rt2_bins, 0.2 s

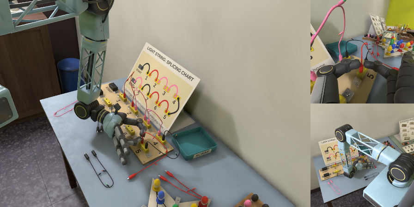R 544 -228 68, 10 -98 -15, -99 -10 -2, 7, tips 0 -17 158, 30 118 162, 0 13 159, -30 121 161. Base. Camera -15 -559 751, 70 36 -61, 52 -85 9

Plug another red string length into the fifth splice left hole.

0 128 128 128 128 128 128 221 128 128 127 128 128 128 128 129 128 128 128 128 128 128 128
